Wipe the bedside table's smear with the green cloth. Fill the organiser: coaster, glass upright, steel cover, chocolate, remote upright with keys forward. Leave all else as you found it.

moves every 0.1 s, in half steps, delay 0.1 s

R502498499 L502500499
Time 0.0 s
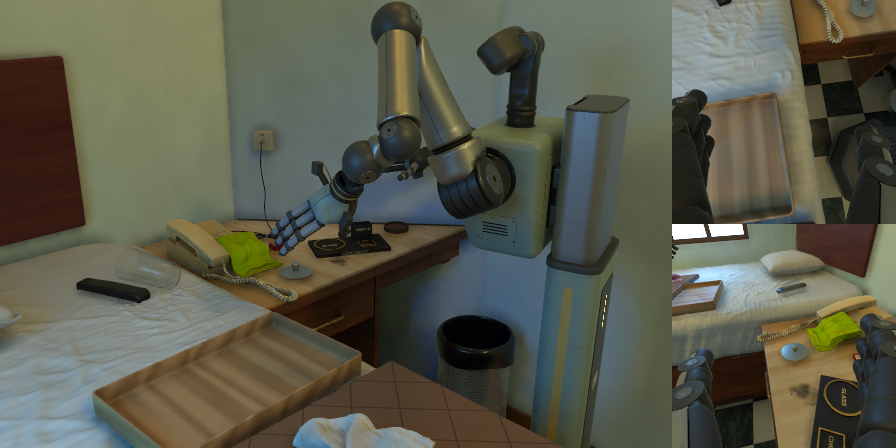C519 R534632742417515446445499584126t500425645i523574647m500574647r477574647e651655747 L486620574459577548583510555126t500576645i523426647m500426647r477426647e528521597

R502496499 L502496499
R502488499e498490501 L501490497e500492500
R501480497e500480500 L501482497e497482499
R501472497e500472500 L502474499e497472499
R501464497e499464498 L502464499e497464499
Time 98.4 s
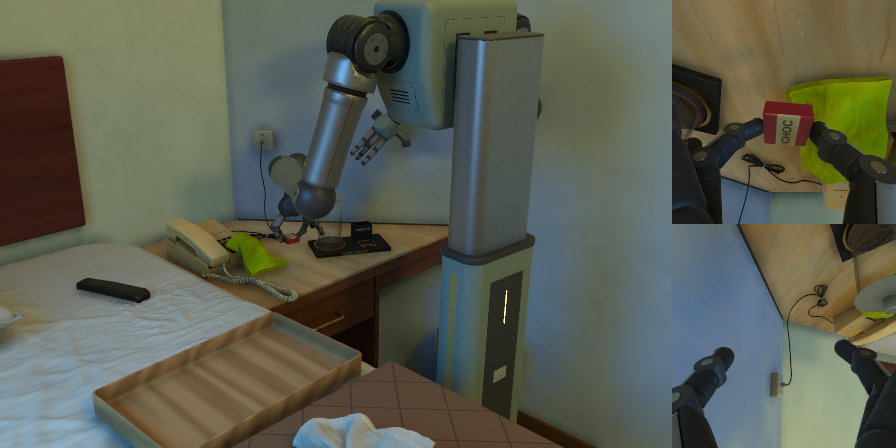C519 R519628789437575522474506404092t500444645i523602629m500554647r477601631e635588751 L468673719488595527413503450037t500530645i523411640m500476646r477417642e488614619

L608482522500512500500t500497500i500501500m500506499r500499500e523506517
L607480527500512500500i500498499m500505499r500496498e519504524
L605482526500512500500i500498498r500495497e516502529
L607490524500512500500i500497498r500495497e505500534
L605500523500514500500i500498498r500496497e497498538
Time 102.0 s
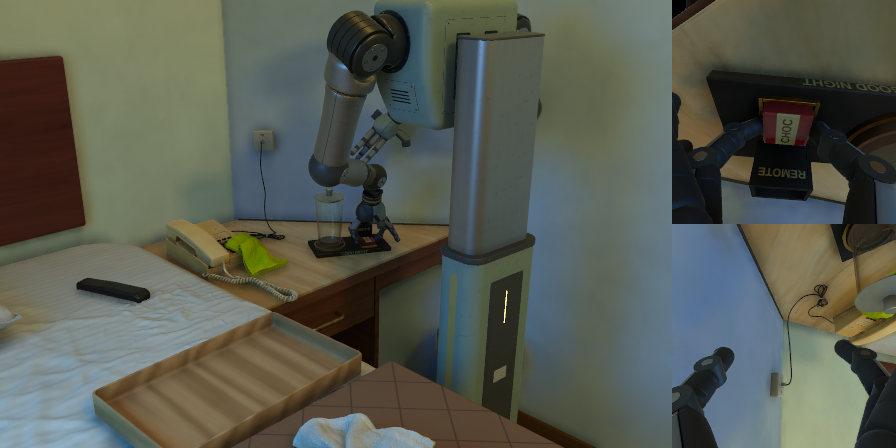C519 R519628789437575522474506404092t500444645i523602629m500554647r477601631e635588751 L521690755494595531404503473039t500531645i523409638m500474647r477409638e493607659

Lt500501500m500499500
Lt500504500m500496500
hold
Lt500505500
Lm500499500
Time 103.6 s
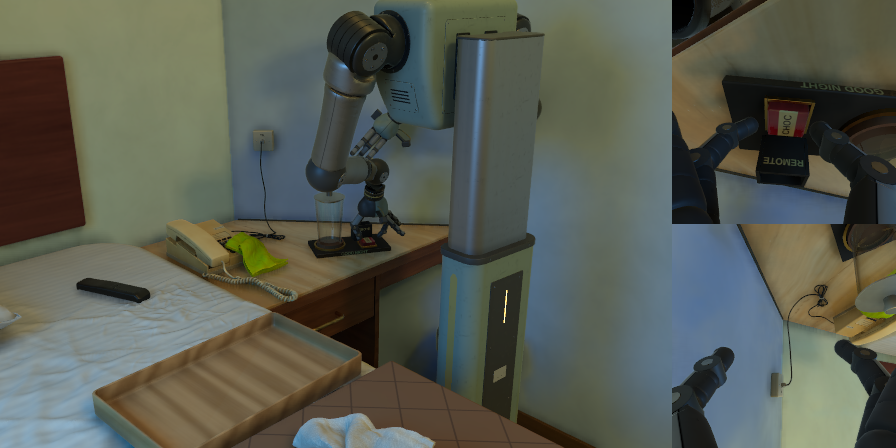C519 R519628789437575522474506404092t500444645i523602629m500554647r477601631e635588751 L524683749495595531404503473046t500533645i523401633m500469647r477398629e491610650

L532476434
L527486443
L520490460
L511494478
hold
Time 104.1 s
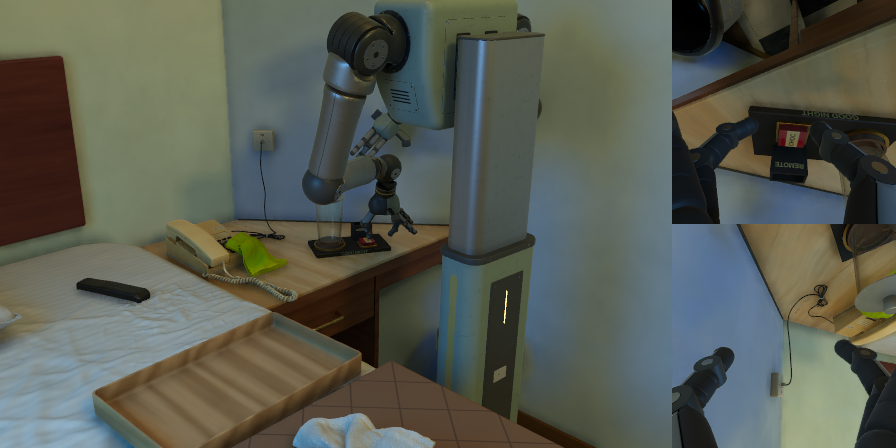C519 R519628789437575522474506404092t500444645i523602629m500554647r477601631e635588751 L530678735494595531404503473046t500533645i523401633m500469647r477398629e490613640

hold
hold
L500498497
Lt500506502m500494501
Lt500520504m500480503
Lt500534502m500467502
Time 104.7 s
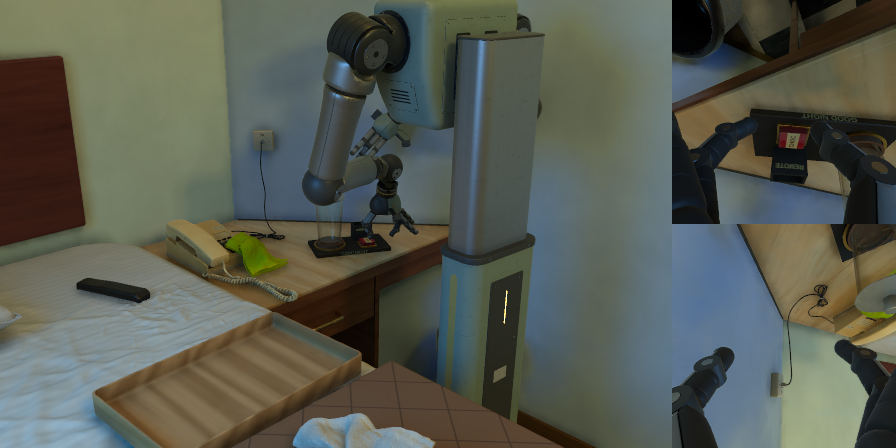C519 R519628789437575522474506404092t500444645i523602629m500554647r477601631e635588751 L530678735494595531404503473057t500538647i523401633m500463649r477398629e490613640

Lt500535499m500466499
Lt500529496m500475496
Lt500516496
Lt500508497m500494498
hold
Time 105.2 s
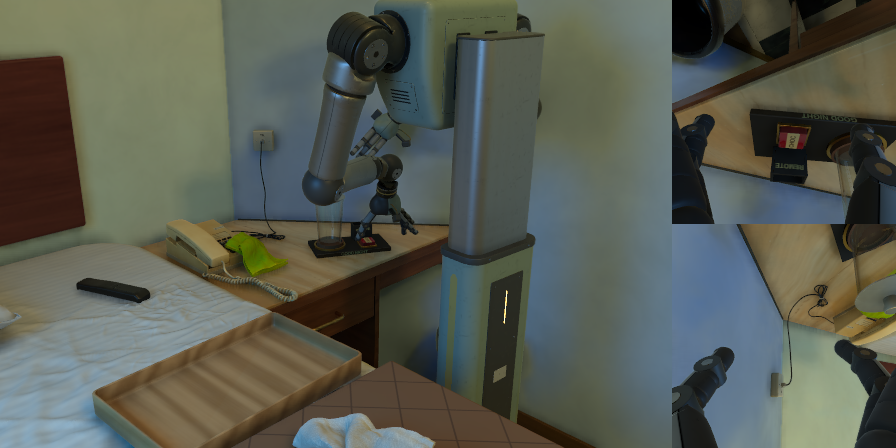C519 R519628789437575522474506404092t500444645i523602629m500554647r477601631e635588751 L530678735494595531404503473126t500574646i523401633m500427647r477398629e490613640

L496498495t500500499m500502500
L478496486500496500500t500496500m500506500
L453494473500492500500t500493500m500509500
L431490459498490499500t500491500m500510500
L415488450498488499500t500489500m500511500
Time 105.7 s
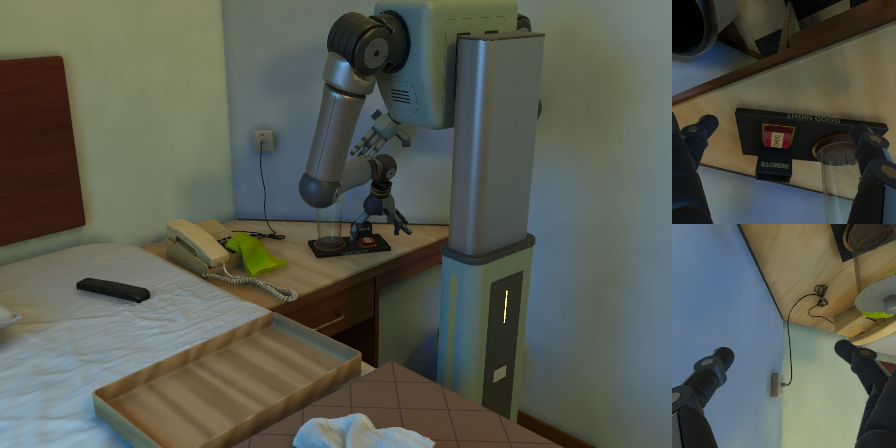C519 R519628789437575522474506404092t500444645i523602629m500554647r477601631e635588751 L521677730493595530405503468114t500568645i523401633m500436647r477398629e487614633

L408488447500486500500t500491500m500511500
L406488448499486502500t500493500m500511500
L408488449497486500500t500494500m500511500
L406488448498486499500t500494499m500511498
L406488448498486499500t500493499m500512494
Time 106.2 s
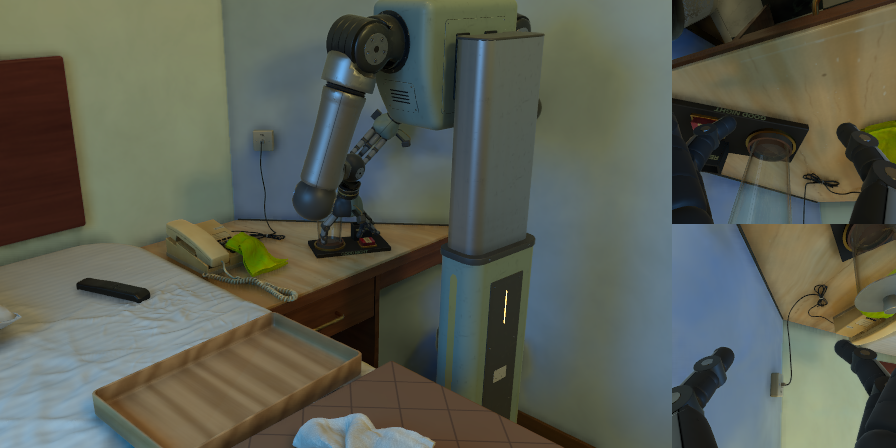C519 R519628789437575522474506404092t500444645i523602629m500554647r477601631e635588751 L496674716490596527410503456087t500557646i523401633m500452646r477398629e486614614

L408486449500486500500t500492499m500509494
L406486448499486502500t500491500
L407488451499486502500t500491497m500502496
L407490451498486499500t500491494
L405490450498486499500m500501500
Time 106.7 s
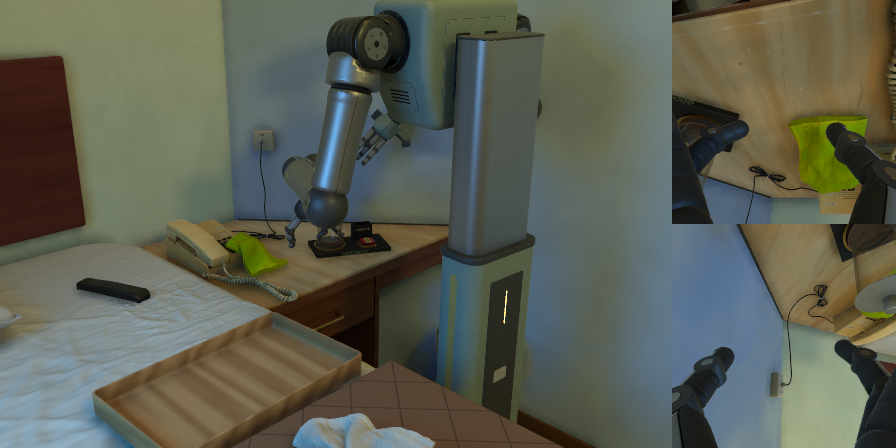C519 R519628789437575522474506404092t500444645i523602629m500554647r477601631e635588751 L470671702487596525416503445065t500545643i523401633m500462639r477398629e494615606

L406490448499486502500t500496502i500497498m500508498r500501502
L406490448499486502500t500499500i500496497m500500499r500499500e511502508
L405492447499486502500t500497498m500501500e505502516
L405492447499486502500t500493497i500500499m500506499r500503503e491500518
L405490447499486502500t500500497i500499499m500498500r500501500e474498515
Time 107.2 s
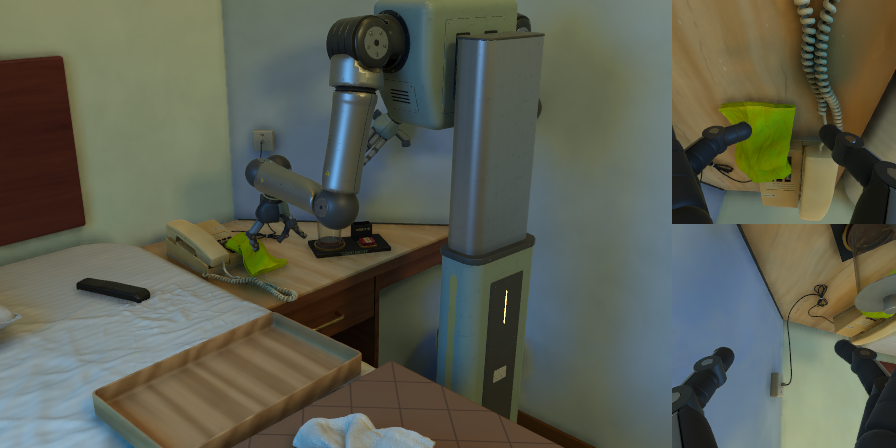C519 R519628789437575522474506404092t500444645i523602629m500554647r477601631e635588751 L444669688484596523424503435056t500539640i523399631m500465638r477398630e497616608

L406490448500486500500t500500497i500497497m500497500e464494511
L405492447500484500500i500496496r500498498e456492505
L406492448499486502500t500501498r500496496e453488500
L406492448499486502500i500496497r500496496
L405490447499486502500i500498498
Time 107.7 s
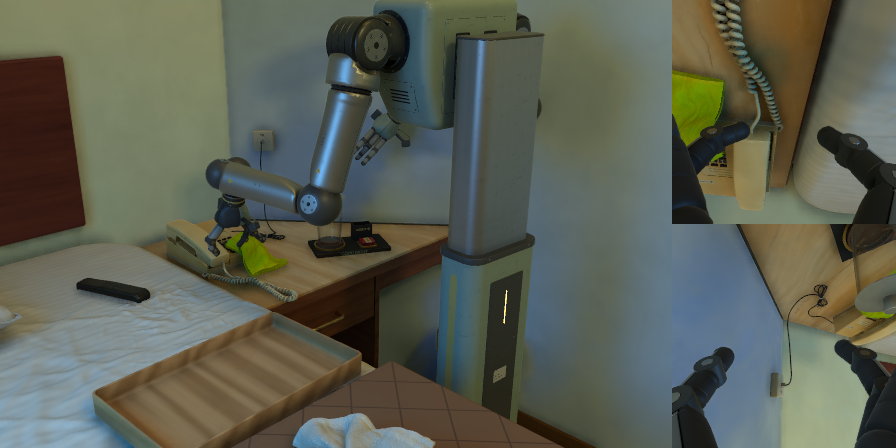C519 R519628789437575522474506404092t500444645i523602629m500554647r477601631e635588751 L419667674481596520433503425058t500539637i523400632m500463638r477401632e486613609

L406490448500486500500i500497497
L406490448500486500500i500499499
L406492448500486503500e449478492
L408492447500486503500r500496496e452476492
L409492448499486502500
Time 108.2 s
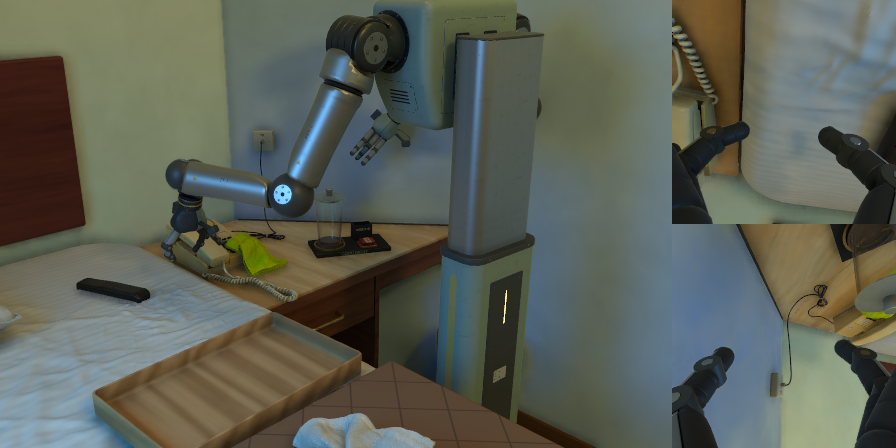C519 R519628789437575522474506404092t500444645i523602629m500554647r477601631e635588751 L393665660478596518444503417059t500539637i523397629m500463638r477401633e471607606

L408492447499486502500
L408494447502486501500
L409496448502486501500r500496496
L409502448500486503500
L416508453500488503500
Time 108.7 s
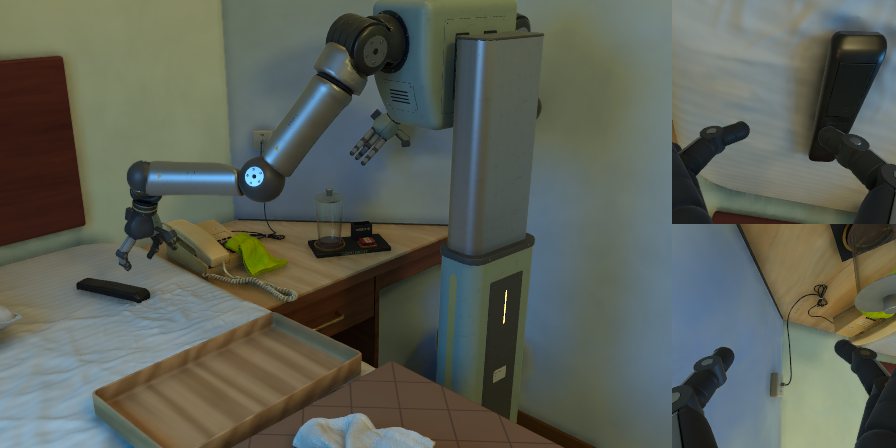C519 R519628789437575522474506404092t500444645i523602629m500554647r477601631e635588751 L368665646476596515455503411059t500539637i523397629m500463638r477402633e456596604

L434508461500490503500
L455508474499492502500r500496496
L478504486
hold
hold
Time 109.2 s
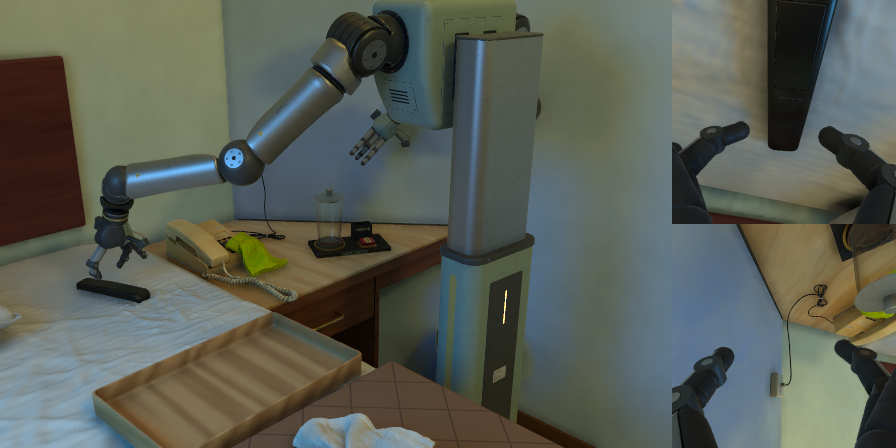C519 R519628789437575522474506404092t500444645i523602629m500554647r477601631e635588751 L356667640475596514460503408059t500539637i523398629m500463638r477402633e448590605

Lr500496496
hold
hold
L504498501
L506498502r500496496
hold
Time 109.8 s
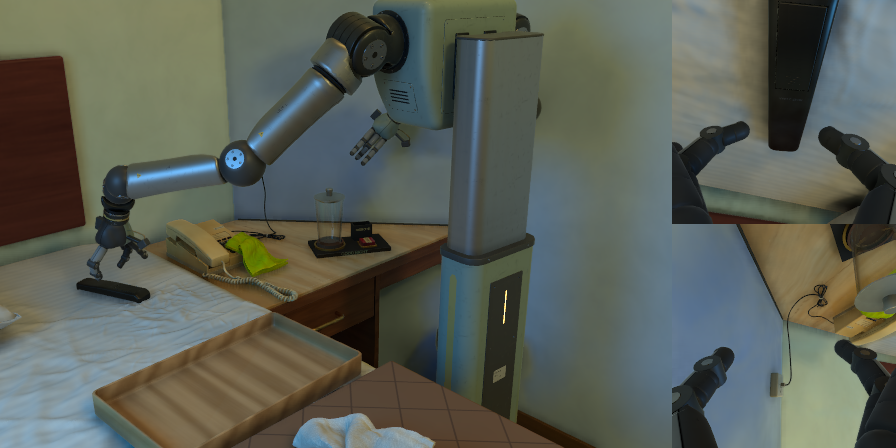C519 R519628789437575522474506404092t500444645i523602629m500554647r477601631e635588751 L357667640475596514460502408059t500539637i523398629m500463638r477402634e449590605

hold
hold
L500518497
L498540496502502501500r500496496
L499546494
L501542496
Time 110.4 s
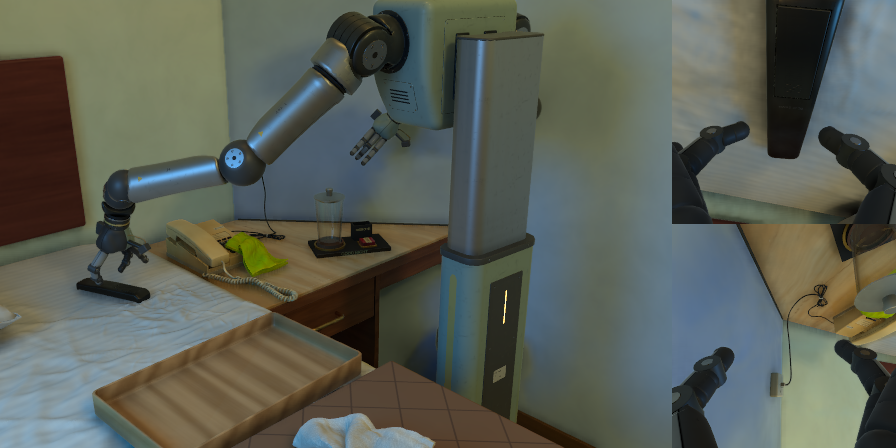C519 R519628789437575522474506404092t500444645i523602629m500554647r477601631e635588751 L356673640475596515459503409059t500539637i523398629m500463638r477403634e448590606

L501532498
L503522500r500496497
hold
Lt500502502
Lt500502503r500496496
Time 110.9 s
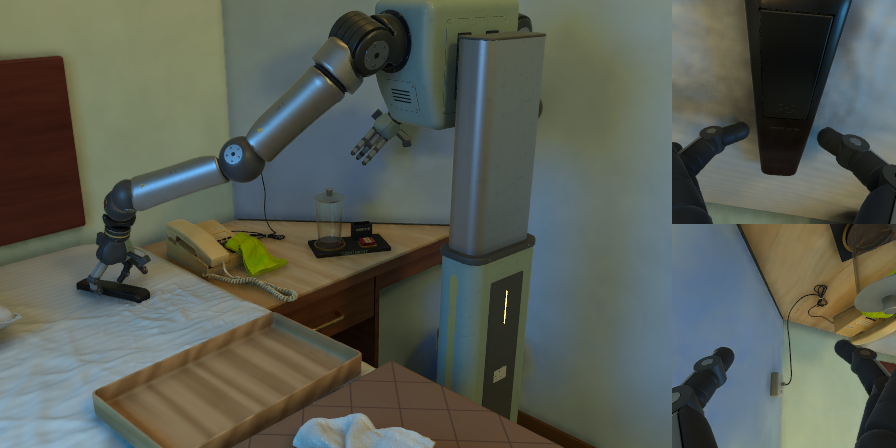C519 R519628789437575522474506404092t500444645i523602629m500554647r477601631e634588751 L356677639473595514459501409058t500538635i523398629m500463638r477401633e447589608

hold
L507518500t500500501m500502498
Lt500495494m500505493
hold
Lm500504495
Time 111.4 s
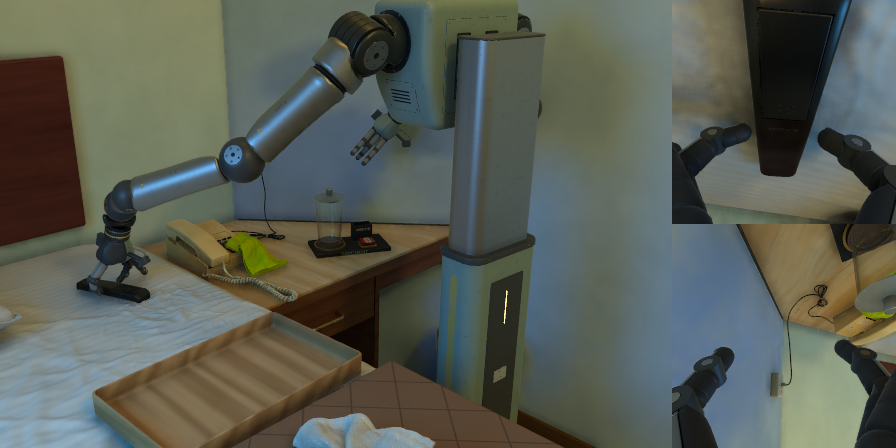C519 R519628789437575522474506404092t500444645i523602629m500554647r477601631e634588751 L356678639473595513459501409051t500536631i523397629m500467633r477402633e447589608

Lm500505498
Lt500498500m500505499
Lt500498501m500505500
Lt500497501m500499500
Lt500497501m500498500
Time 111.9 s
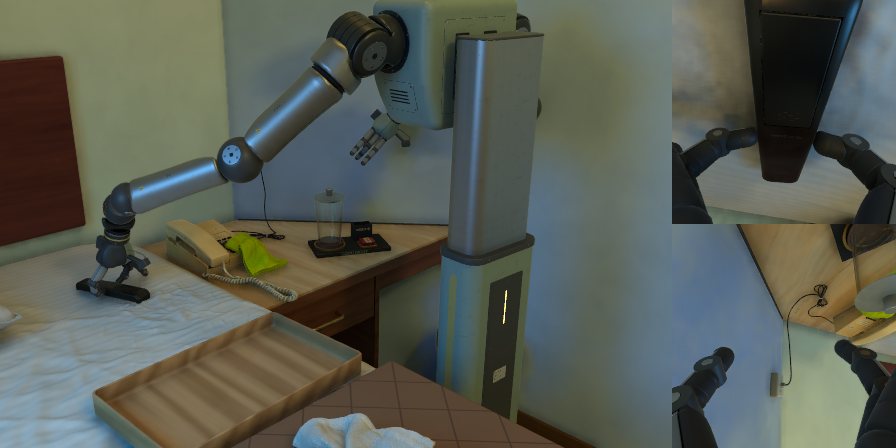C519 R519628789437575522474506404092t500444645i523602629m500554647r477601631e635588751 L356679639474595515459503409043t500533628i523397629m500472631r477402633e447589608

Lt500495501
Lt500496500m500505499
Lt500493499i500505504m500511497r500499499
Lt500491498i500506505m500517494r500502502
Lt500491497i500506505r500505504
Lt500490497i500506505r500505504
